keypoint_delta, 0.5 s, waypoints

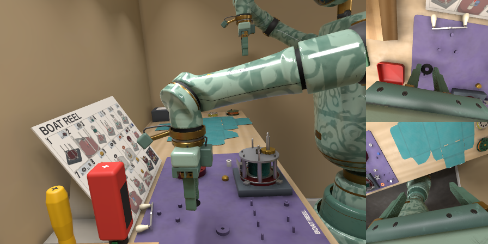R 276 -12 1112, 0 100 0, 19 0 98, 110. L -7 272 444, -2 100 -1, 18 1 98, 30. Base. Camera 358, -2 24 97, 100 10 0

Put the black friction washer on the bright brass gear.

R500500500 L637411609501501496503501504 B500500500
